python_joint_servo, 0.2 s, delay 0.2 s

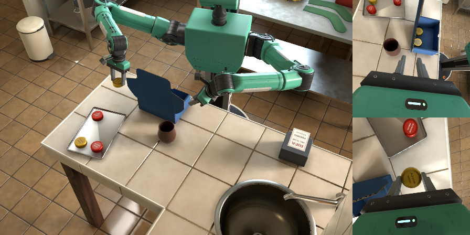R joints -19 109 36 120 102 -87 58, 472 -419 141, 21 -7 -97, -31 -95 0, 55. L joints 111 30 -90 87 -45 72 -46, 582 1 225, -14 -63 -77, -97 23 -1, 30. Torso joints 543. Base. Camera 1676 276 1404, -62 -20 -75, -28 96 -2
right.servo_j([-0.324, 1.900, 0.624, 2.100, 1.788, -1.527, 1.012])
right.gripper.move(0.055)
left.servo_j([1.930, 0.525, -1.566, 1.518, -0.780, 1.258, -0.809])
left.gripper.move(0.030)
torso.move(0.543)
base.move(0.000, 0.000, 0.000)

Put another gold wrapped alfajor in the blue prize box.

right.servo_j([-0.360, 2.055, 0.710, 2.332, 1.894, -1.399, 1.256])
right.gripper.move(0.047)
left.servo_j([1.927, 0.526, -1.568, 1.521, -0.782, 1.255, -0.810])
torso.move(0.545)
base.move(0.000, 0.000, -0.001)
